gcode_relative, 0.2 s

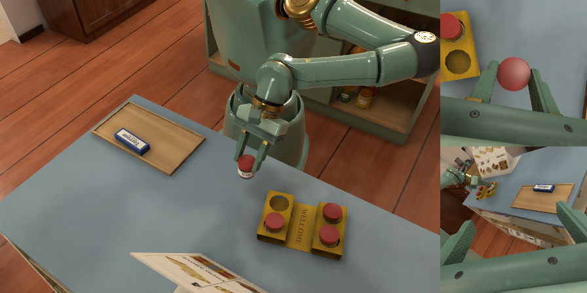R 373 -223 1094, 41 85 -34, 78 -52 -36, 110. L 457 410 891, 49 11 -87, 22 -97 0, 41. Base. Camera 836 835 1568, -39 -55 -74, -78 62 -4

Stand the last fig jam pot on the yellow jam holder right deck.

T1 G91 G1 X-0.2 Y0.3 Z0.1
T2 G91 G1 X-10.0 Y42.8 Z-1.2 A0.0 B0.0 C2.4 S30.0
